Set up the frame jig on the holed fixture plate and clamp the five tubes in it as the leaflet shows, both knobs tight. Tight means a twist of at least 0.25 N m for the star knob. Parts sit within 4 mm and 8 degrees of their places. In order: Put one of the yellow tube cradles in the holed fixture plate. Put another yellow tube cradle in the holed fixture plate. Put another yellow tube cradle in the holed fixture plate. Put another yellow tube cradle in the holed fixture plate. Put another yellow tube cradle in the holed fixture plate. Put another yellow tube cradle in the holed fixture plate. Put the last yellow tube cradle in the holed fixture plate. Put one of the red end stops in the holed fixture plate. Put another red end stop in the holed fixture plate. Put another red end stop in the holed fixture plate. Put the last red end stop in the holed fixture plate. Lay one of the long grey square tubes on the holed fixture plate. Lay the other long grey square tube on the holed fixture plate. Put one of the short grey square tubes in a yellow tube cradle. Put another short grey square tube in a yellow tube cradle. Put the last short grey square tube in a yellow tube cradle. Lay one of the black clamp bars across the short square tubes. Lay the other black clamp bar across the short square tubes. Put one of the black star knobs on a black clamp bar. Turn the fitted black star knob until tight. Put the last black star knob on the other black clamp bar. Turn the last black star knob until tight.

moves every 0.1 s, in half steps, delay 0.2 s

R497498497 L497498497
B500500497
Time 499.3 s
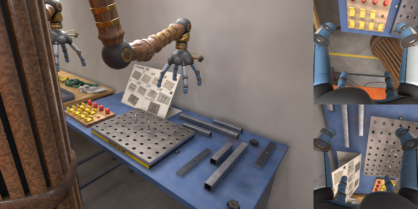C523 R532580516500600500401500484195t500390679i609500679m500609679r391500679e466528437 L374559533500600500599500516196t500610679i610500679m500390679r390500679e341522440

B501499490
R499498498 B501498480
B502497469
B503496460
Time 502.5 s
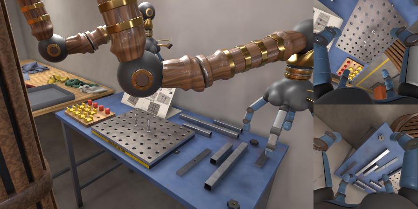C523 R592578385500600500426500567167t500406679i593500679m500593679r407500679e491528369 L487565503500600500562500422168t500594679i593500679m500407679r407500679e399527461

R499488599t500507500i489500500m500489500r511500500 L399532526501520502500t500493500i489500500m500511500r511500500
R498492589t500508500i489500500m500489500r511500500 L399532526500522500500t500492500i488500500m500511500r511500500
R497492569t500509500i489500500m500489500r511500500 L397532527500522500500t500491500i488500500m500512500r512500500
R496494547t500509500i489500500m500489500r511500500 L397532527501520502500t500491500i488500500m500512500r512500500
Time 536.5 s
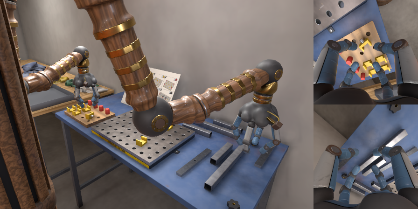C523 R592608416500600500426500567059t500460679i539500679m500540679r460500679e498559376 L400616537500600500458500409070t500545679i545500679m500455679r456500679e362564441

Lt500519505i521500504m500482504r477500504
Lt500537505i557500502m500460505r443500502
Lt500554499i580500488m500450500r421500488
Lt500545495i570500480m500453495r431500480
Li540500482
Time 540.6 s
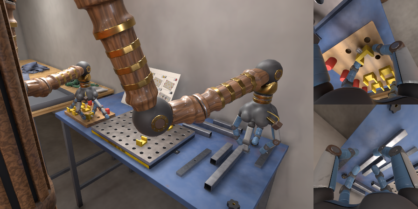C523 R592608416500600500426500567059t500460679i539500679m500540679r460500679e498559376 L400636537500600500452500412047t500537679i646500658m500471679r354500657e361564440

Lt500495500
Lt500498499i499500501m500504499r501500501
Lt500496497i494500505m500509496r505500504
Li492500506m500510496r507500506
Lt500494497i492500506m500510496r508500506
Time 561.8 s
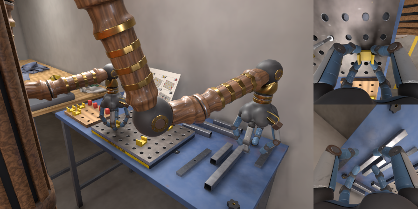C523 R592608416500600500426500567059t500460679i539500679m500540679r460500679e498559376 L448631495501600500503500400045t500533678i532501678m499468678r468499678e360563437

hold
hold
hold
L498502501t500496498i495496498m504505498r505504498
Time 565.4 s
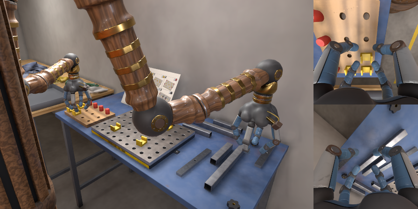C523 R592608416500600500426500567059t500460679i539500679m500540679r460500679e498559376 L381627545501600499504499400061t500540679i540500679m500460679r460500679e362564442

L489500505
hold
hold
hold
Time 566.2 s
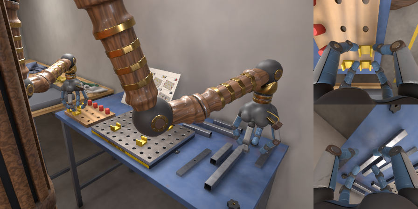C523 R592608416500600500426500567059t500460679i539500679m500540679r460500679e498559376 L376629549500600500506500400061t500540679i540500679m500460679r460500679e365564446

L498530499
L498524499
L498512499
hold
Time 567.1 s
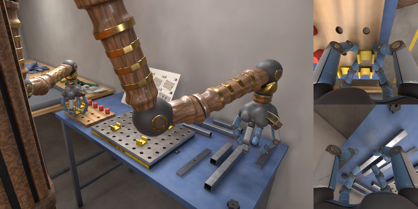C523 R592608416500600500426500567059t500460679i539500679m500540679r460500679e498559376 L376637549500600500507500400057t500538679i539500679m500462679r461500679e364564445

Lt500499500i498500500m500505500r505500500
Lt500501500i499500499m500501500r505500500
Lt500497499i495500498m500503499r502500499
Lt500493497i490500496m500507496r506501497
Lt500490496i486500495m500512495r509501495
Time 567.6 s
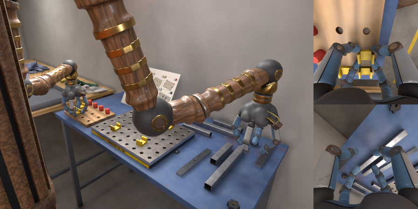C523 R592608416500600500426500567059t500460679i539500679m500540679r460500679e498559376 L376637549500600500507501400050t500535679i535500679m500466679r467499679e364564445

Lt500490496i486499495m501512495r511501495
L498496501t500492497
L498482501i489496496m503510496r510503496
L498466501500502500500r510504496
L499450498500506500500m504510496
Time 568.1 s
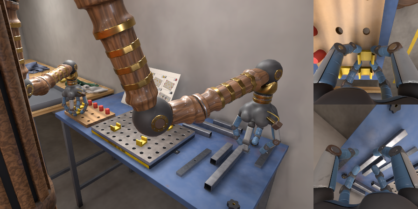C523 R592608416500600500426500567059t500460679i539500679m500540679r460500679e498559376 L377637549500600500507500400044t500532678i531502679m498469678r468498678e364564445

L505440495500510500500
L521426486500518500500
L539418475500524500500i490495495r510505496
L561430464498528501500
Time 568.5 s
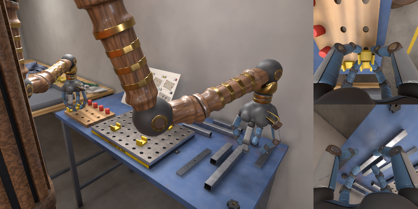C523 R592608416500600500426500567059t500460679i539500679m500540679r460500679e498559376 L377627549500600501503501400044t500532678i531502679m498469678r468498678e364564445

L577450453498528501500
L586466449498528501500i490494496m505510496r510506496
L589480446498528499500
L593492445498528499500
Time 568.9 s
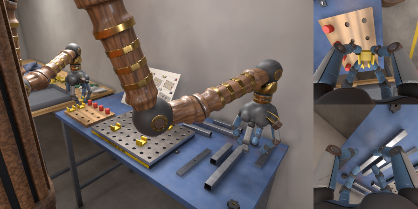C523 R592608416500600500426500567059t500460679i539500679m500540679r460500679e498559376 L390612541499600501482501402044t500532678i531502678m498469678r468498678e362564443

L593496445498528499500
L591498445499528498500i490493495m506510496r510507496
L591500445499528498500
L591500445498528499500
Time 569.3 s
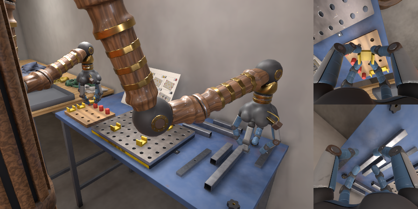C523 R592608416500600500426500567059t500460679i539500679m500540679r460500679e498559376 L411610529499600500462500408044t500532678i531502679m498469678r468498678e361564441

L591498445498528499500
L592498447499528498500
L592498447499528498500i490493496m507510496r510508496
L591498445499528498500
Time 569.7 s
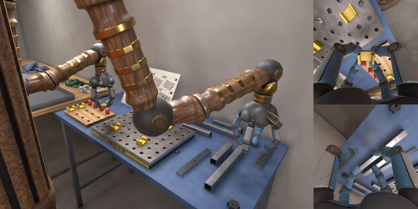C523 R592608416500600500426500567059t500460679i539500679m500540679r460500679e498559376 L431610517499600500443500418044t500532678i531501678m498468678r468499678e363564443

L591498445499528498500
L589500446500528500500
L592498447499528498500m508511495
L591496445498528499500
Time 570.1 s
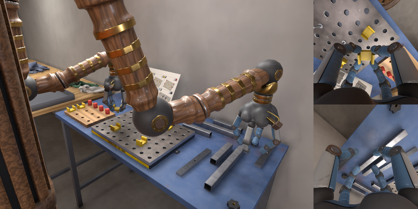C523 R592608416500600500426500567059t500460679i539500679m500540679r460500679e498559376 L452610505499600501426500433044t500532678i531501679m498468678r468499678e370565447

L589496446498528499500
L590498448499528498500
L590500448499528498500
L587502446499528498500
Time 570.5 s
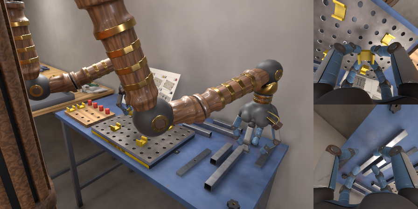C523 R592608416500600500426500567059t500460679i539500679m500540679r460500679e498559376 L474610493499600500413499450044t500532678i531501679m499468678r468499678e382564451

L587506446499528498500
L586518449499526498500
L581532452499526498500
L564548461499526498500e551486499
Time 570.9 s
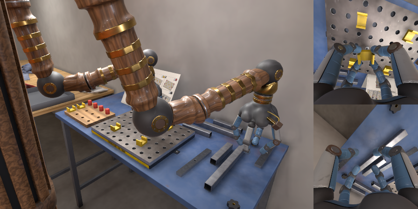C523 R592608416500600500426500567059t500460679i539500679m500540679r460500679e498559376 L494612482499600501405499470044t500532678i531501679m499468678r468499678e396562455

L546558472499524496500
L525554483497518497500
L505538495499512496500
L498518501
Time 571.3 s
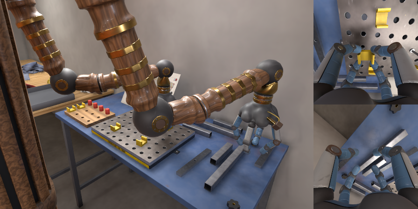C523 R592608416500600500426500567059t500460679i539500679m500540679r460500679e498559376 L510622473498600501401499490044t500532678i531501679m499468678r468499678e408559455

L496504501
hold
L496498499500500500500
hold
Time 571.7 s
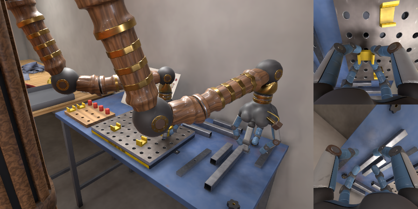C523 R592608416500600500426500567059t500460679i539500679m500540679r460500679e497559376 L511628472500600501400500495044t500532678i531501679m499468678r468499678e408559455

L496502499
L493506498
L493508498498500501500
L496506499
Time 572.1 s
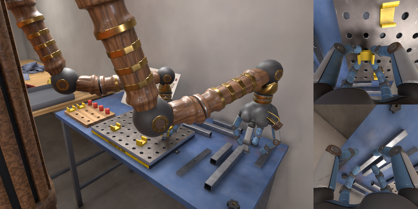C523 R592608416500600500426500567059t500460679i539500679m500540679r460500679e498559376 L511629472500600501400500495044t500532678i531501679m499468678r468499678e408559455

L498508501
L498514499
L498516499
L498514499
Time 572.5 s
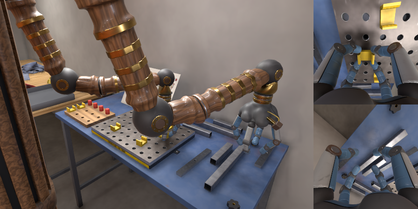C523 R592608416500600500426500567059t500460679i539500679m500540679r460500679e498559376 L511631471499600500400499495044t500532678i531501679m499468678r468499678e408559455

L496506499
hold
L496502501
hold
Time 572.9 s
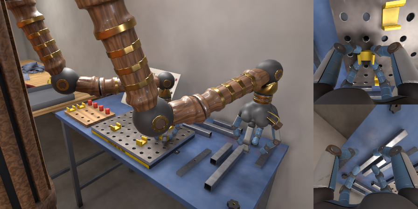C523 R592608416500600500426500567059t500460679i539500679m500540679r460500679e498559376 L511634471499600500400499495044t500532678i531501679m499469678r468499678e408559455

Lt499494498i492496497m504507497r508504497
Lt500498499i497498499m502503499r503502499
Lt500501500i501500500m500499500r499500500
Lt500501500m500499500
Lt500502500i502499500m501498500r498501500
Lt500502500i503499500m501498500r497501500
Lt500506500i508499500m501494500r494501500
Lt500507500i509498500m502492500r493502500
Lt500507501i509498501m502492501r493502501
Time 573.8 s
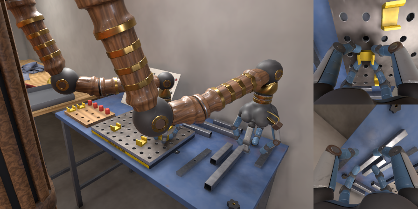C523 R592608416500600500426500567059t500460679i539500679m500540679r460500679e498559376 L511634471499600500400499495049t500535679i533502678m498466678r466498678e408559455

Lt500505500i506498501m502494501r494502501
Li504498501m501495501r495501501
L498500499t500499500i499500500m500499500r501500500
L498496499t500494499i493500498m500506498r507500498
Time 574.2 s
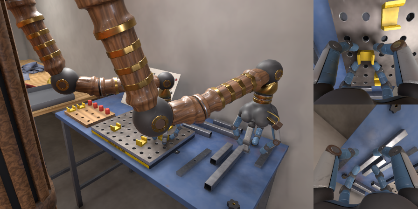C523 R592608416500600500426500567059t500460679i539500679m500540679r460500679e498559376 L511634472499600500400499495063t500542679i542500679m500459678r459500678e408559455

L498484501t500491498i488501497m500511497r512500497
L498468501t500492497i489500496m500512496r511500496
L496456501500498500500t500503501i504500502m500496502r496500502
L490448503500494500500t500505502i508500503m500493503r492500503
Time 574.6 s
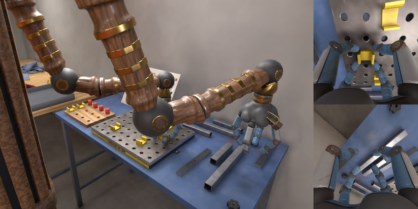C523 R592608416500600500426500567059t500460679i539500679m500540679r460500679e498559376 L511632471499600500400499495055t500538678i536500677m500463677r464500677e408559455

L473438517500486500500t500505502i509500503m500492503r491500503
L455436532500480500500t500502501i503500501m500497501r497500501
L436448548500476500500
L420466558501474502500m500501500
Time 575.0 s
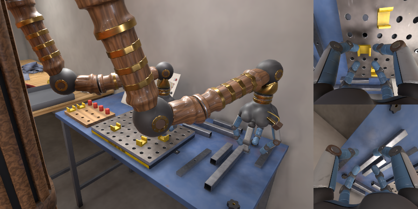C523 R592608416500600500426500567059t500460679i539500679m500540679r460500679e498559376 L508621473500600500401500490061t500540679i541500679m500460679r460500679e406560455

L413482564501472502500t500499500i499500500
L412490566501472502500
L411496564501474502500
L413500564501474502500
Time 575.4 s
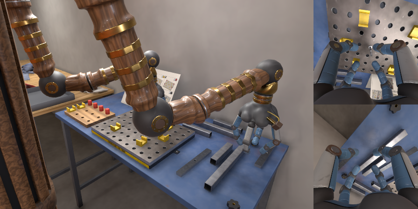C523 R592608416500600500426500567059t500460679i539500679m500540679r460500679e498559376 L492613485500600500404500470062t500541679i541500679m500460679r459500679e394562454

L413500564500474500500
L411500564500474500500
L411500564501474502500
L412500566501474502500
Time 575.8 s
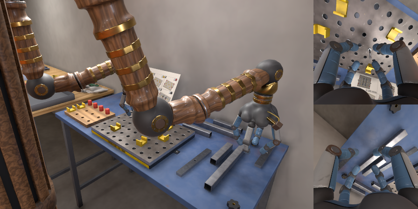C523 R592608416500600500426500567059t500460679i539500679m500540679r460500679e498559376 L474612499501600500412500452061t500540679i540500679m500460679r459500679e383564452

L413500564501472502500
L413500564501472502500
L413500564502474501500
L411500564502474501500
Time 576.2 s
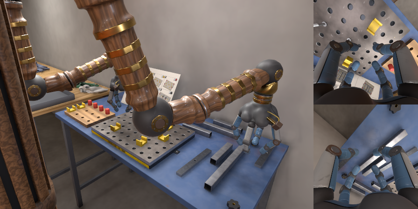C523 R592608416500600500426500567059t500460679i539500679m500540679r460500679e498559376 L452612515500600499426500433061t500540679i540500679m500460679r459500679e374565450

L411500562500474500500
L413498562500474500500
L415498563502474501500
L415500563502474501500
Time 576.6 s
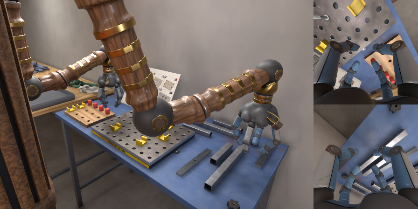C523 R592608416500600500426500567059t500460679i539500679m500540679r460500679e498559376 L435612528500600499439500421061t500540679i540500679m500460679r459500679e371565449

L413500564501474502500
L413500562500474500500
L413500562502474499500
L413498564502474501500
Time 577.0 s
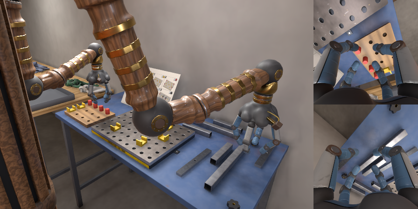C523 R592608416500600500426500567059t500460679i539500679m500540679r460500679e498559376 L416612543500600500456500410061t500540679i540500679m500460679r459500679e372564451

L413502564501474502500
L415506563501474502500
L415514561502474501500
L418524560502474501500
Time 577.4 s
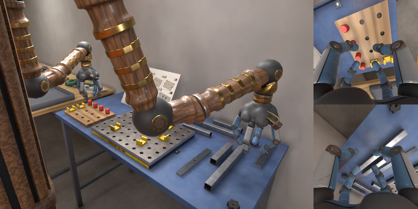C523 R592608416500600500426500567059t500460679i539500679m500540679r460500679e498559376 L397613557501600499476499403061t500540679i540500679m500460679r459500679e376564458

L431538551502476501500
L448550538502478501500
L468548521503482503500
L488536509502490501500
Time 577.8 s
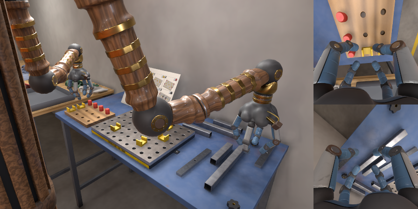C523 R592608416500600500426500567059t500460679i539500679m500540679r460500679e498559376 L378620571501600499497499400061t500540679i540500679m500460679r459500679e380562469

L496520501502496501500
hold
hold
hold
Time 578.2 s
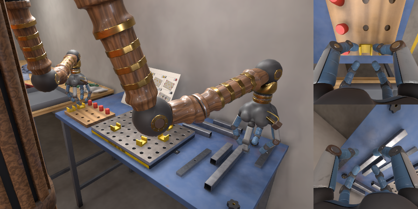C523 R592608416500600500426500567059t500460679i539500679m500540679r460500679e498559376 L375627573501600500504500400061t500540679i540500679m500460679r459500679e380562470

L502512499
L504524499500502500500
L503530497
L499532498500502500500
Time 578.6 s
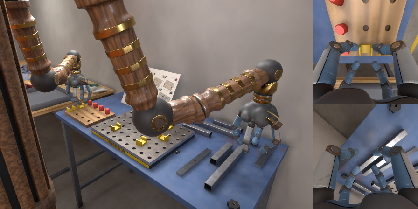C523 R592608416500600500426500567059t500460679i539500679m500540679r460500679e498559376 L375628573500600500504500400061t500540679i540500679m500460679r459500679e380562469

L499530498
L499524498
hold
L498502499
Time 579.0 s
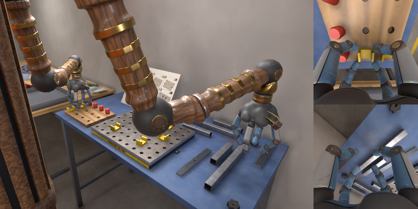C523 R592608416500600500426500567059t500460679i539500679m500540679r460500679e498559376 L376635573500600500503500400061t500540679i540500679m500460679r459500679e380562469

hold
Lt500497500i496500500m500503500r503500500
Lt500494500i494500500m500505500r505500500
L499500498i494500500m500505500r506500500
Lt500494500i494500500m500506500r506500500
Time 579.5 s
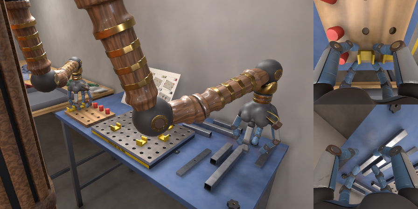C523 R592608416500600500426500567059t500460679i539500679m500540679r460500679e498559376 L376637573500600500503500400060t500539679i540500679m500460679r460500679e380562469

Lt500499500i494500500m500506500r506500500
Li497500500m500501500r501500500
Lt500496498i495500497m500505497r505500497
Lt500492496i491500495m500509495r510501495
L498496499t500490496i488499494m501513494r513501494
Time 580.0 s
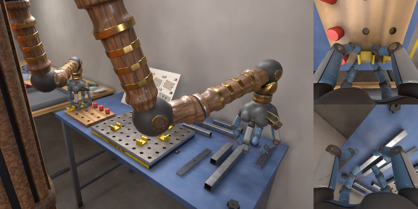C523 R592608416500600500426500567059t500460679i539500679m500540679r460500679e498559376 L376637573500600500503500400050t500535680i533500680m500466680r465500680e380562469

L498482499m501511495
L499464498m502510496r511503496
L499450498500506500500m502510496r510504496
L501440498500512500500i490497496
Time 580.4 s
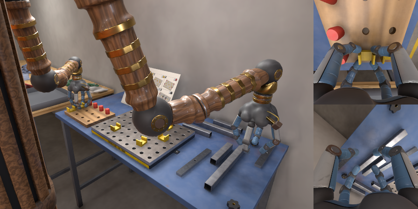C523 R592608417500600500426500567059t500460679i539500679m500540679r460500679e498559376 L376635573500600500503500400045t500532678i531502678m499468678r468498678e380562469

L507420494500520500500
L517406487500526500500
L536412472500528500500
L555430457498528501500i490496496m503510496r510506496
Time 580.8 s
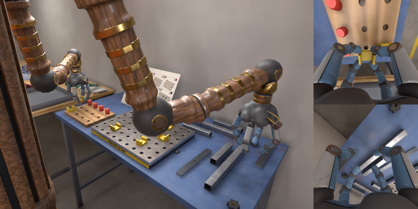C523 R591608416500600500426500567059t500460679i539500679m500540679r460500679e498559376 L376622573500600500493500400045t500532678i531501678m499468678r468498678e380562468

L571460447498528501500
L582486440498530501500
L587498436500530500500
L589500436499530498500
